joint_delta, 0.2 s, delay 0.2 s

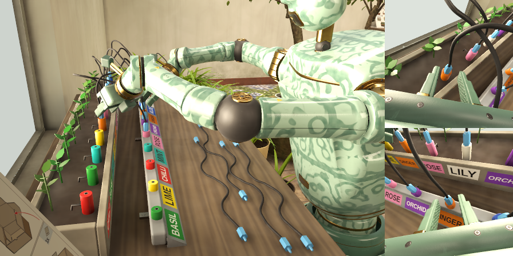R joints 125 85 -106 113 105 -44 8, 604 -355 79, 66 40 -63, 51 -86 -1, 36. L joints 110 2 -80 62 90 -58 28, 727 -133 128, 50 -59 -63, -77 -64 0, 36. Torso joints 136. Base. Camera 651 795 437, -17 -91 -37, -98 18 1

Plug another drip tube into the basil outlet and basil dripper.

R535534539528562376504500 L546646495745546399624500 B500500500
